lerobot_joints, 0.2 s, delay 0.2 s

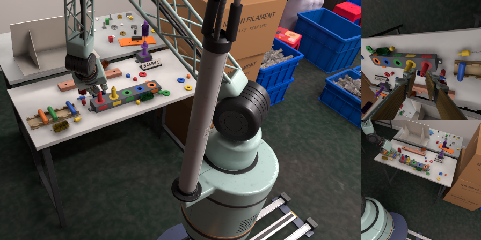R joints -27 48 126 -106 34 -35, 719 152 908, 45 -37 -81, 29 92 -26, 30. Torso joints 220. Base. Camera -435 635 1858, 56 -49 -67, -57 -81 11
{"j1.pos": -27.4, "j2.pos": 48.4, "j3.pos": 126.5, "j4.pos": -106.3, "j5.pos": 34.2, "j6.pos": -35.0, "grip.pos": 17, "t1.pos": 220.2, "forward.pos": 0.0, "left.pos": 0.0, "turn_left.pos": 0.0}

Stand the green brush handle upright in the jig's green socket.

{"j1.pos": -27.7, "j2.pos": 47.8, "j3.pos": 117.1, "j4.pos": -72.9, "j5.pos": 29.1, "j6.pos": -70.0, "grip.pos": 17, "t1.pos": 220.2, "forward.pos": 0.1, "left.pos": 0.0, "turn_left.pos": 0.0}
